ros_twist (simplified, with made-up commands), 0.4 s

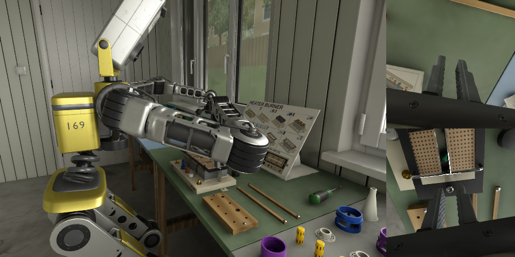R 375 -129 90, 2 -1 -100, 99 14 2, 17. L 543 269 82, 0 -1 -100, -3 100 -1, 17. Base. Camera -6 -779 398, 38 89 -23, 92 -39 -1

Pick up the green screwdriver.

right_twist: {linear: {x: 0.121, y: -0.114, z: 0.061}, angular: {x: -0.28, y: -0.07, z: 0.78}}
right_gripper: {position: 0.017}
left_twist: {linear: {x: 0.000, y: 0.000, z: 0.000}, angular: {x: 0.00, y: 0.00, z: 0.00}}
left_gripper: {position: 0.017}
cmd_vel: {linear: {x: 0.000, y: 0.000}, angular: {z: 0.000}}
